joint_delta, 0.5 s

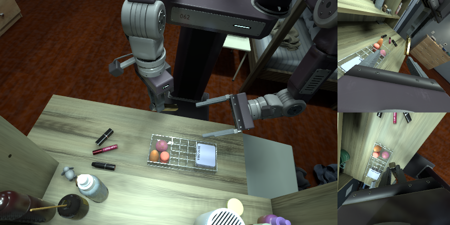R joints 0 45 91 11 45 39, 486 -152 198, 0 14 -99, -73 -67 -9, 19. L joints 8 75 93 90 69 -145, 480 -1 145, 20 -91 -36, -87 -34 36, 90. Torso joints 721. Camera 808 -117 652, -55 1 -83, -14 99 10

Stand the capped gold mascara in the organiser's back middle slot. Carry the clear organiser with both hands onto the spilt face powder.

R445470576447351391482 L476408566563272450500
